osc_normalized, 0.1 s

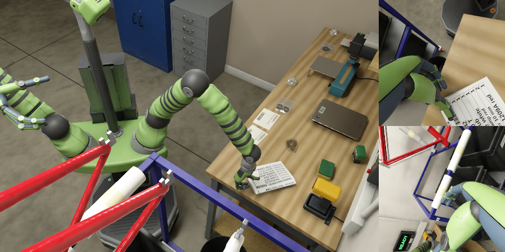R 361 -85 683, -1 99 -17, 93 -5 -36, 118, tips 15 -28 141, 23 110 144, 6 110 144. L 365 640 64, -4 59 -81, -14 80 59, 45, tips 15 -11 146, 23 -71 143, 6 -71 143. Camera 1038 237 1270, -66 10 -75, 15 99 1

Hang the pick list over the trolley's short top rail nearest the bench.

[0.000, 0.000, 0.000, 0.000, 0.000, 0.000, -1.00, 0.000, 0.000, 0.000, 0.000, 0.000, 0.000, 0.000, 0.000, 0.000, 0.003, -0.013, -0.016, 0.022, 0.023, -0.094, 0.23, 0.000, 0.000, 0.000, 0.000, 0.000, 0.000, 0.000, 0.000, 0.000]
